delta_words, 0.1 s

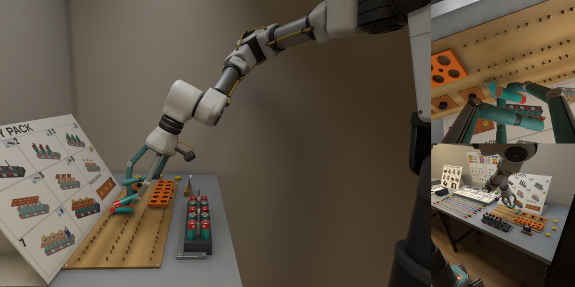R -200 280 588, -42 91 -4, -63 -32 -71, 42, tips 0 53 154, 11 7 201, -16 5 202. Base. Camera 351, 1 21 98, 100 -5 0

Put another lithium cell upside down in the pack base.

R right 18 up 14 away 9 tipaway 15 ccw 34 tipright 1 close 15t500500500i489498497m512498497 B500500500
